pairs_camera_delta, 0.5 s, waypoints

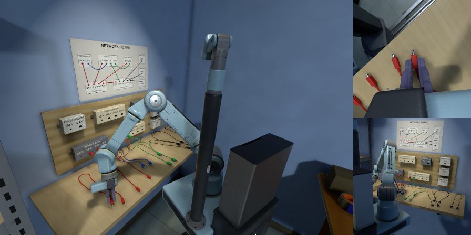R -285 361 713, 15 99 -2, -88 13 -47, 11. Base. Camera 1496, 6 -93 -36

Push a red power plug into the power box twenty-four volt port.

position x=-29 y=-68 z=-1 rotation rx=-2.4 ry=+39.6 rz=+15.2 grip=-11 | base forward=+0 left=+0 turn_left=+0.0
